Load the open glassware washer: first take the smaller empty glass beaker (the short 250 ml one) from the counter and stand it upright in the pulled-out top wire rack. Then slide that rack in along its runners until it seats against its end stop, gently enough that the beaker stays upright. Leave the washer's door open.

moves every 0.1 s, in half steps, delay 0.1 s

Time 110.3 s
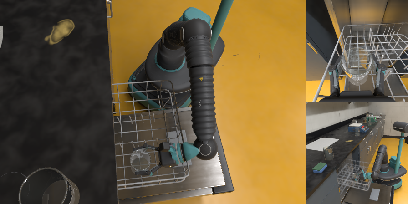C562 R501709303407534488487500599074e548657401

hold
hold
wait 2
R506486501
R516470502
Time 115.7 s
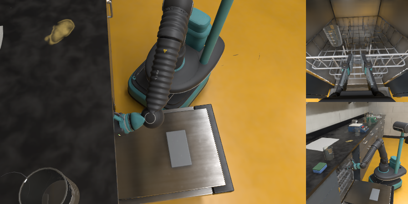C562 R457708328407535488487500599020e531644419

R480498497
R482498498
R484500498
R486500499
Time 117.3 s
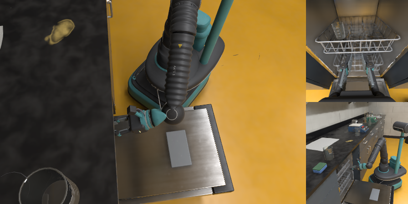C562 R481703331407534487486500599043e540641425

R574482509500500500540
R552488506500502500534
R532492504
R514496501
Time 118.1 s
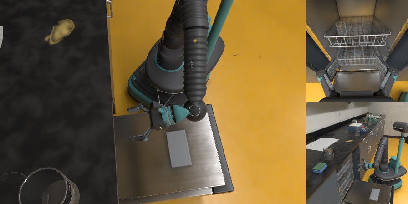C562 R493700333407534488487500599096e544640428

hold
hold
hold
hold
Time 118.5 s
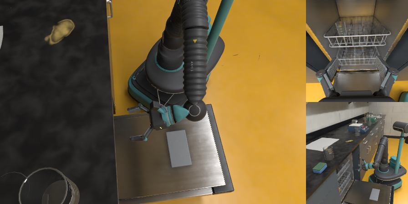C562 R493700333407534488487500599096e544640428

hold
hold
hold
hold
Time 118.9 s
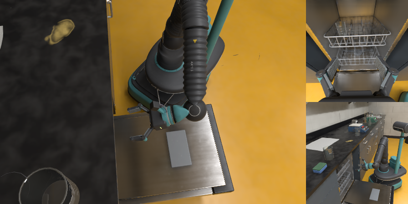C562 R493700333407534488487500599096e544640428

done
